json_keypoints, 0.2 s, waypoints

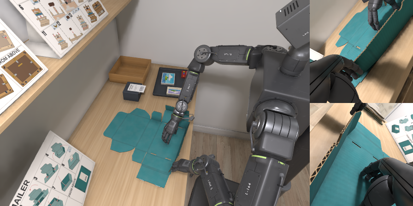R 424 -14 814, 2 1 -100, 24 97 2, 74, tips 12 -4 105, 18 83 105, 3 82 105, -11 83 102, -23 82 89. L 298 185 854, 0 0 -100, -97 24 0, 66, tips 13 0 104, 18 -79 105, 3 -77 105, -10 -80 102, -24 -82 89. Base. Camera 252 688 1763, 27 -68 -69, -93 -38 1
{"right": {"points": [422.4, -15.5, 934.1, 412.9, -59.4, 813.3, 435.4, 31.8, 814.9], "thumb": [12.1, -3.8, 104.8], "index": [17.7, 82.9, 105.1], "middle": [3.1, 82.4, 105.3], "ring": [-10.6, 82.8, 102.0], "little": [-23.3, 81.8, 89.0]}, "left": {"points": [297.6, 184.8, 973.8, 256.4, 194.7, 853.7, 339.6, 174.6, 854.0], "thumb": [12.7, 0.2, 104.3], "index": [17.6, -79.0, 105.4], "middle": [2.9, -77.2, 104.6], "ring": [-10.4, -79.9, 102.1], "little": [-23.8, -81.9, 89.0]}, "base": [0.0, 0.0, 0.000]}

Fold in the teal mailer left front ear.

{"right": {"points": [423.6, -14.7, 924.4, 412.3, -60.3, 804.5, 434.7, 30.6, 804.3], "thumb": [12.7, -2.2, 105.0], "index": [17.7, 82.1, 104.6], "middle": [2.6, 85.9, 106.9], "ring": [-10.6, 82.9, 102.0], "little": [-23.1, 83.5, 87.9]}, "left": {"points": [337.3, 184.9, 969.5, 300.3, 193.7, 849.6, 373.5, 176.0, 849.3], "thumb": [12.7, -5.9, 104.3], "index": [17.6, -74.2, 105.4], "middle": [3.3, -71.6, 105.1], "ring": [-10.4, -74.9, 102.1], "little": [-23.2, -77.6, 90.6]}}
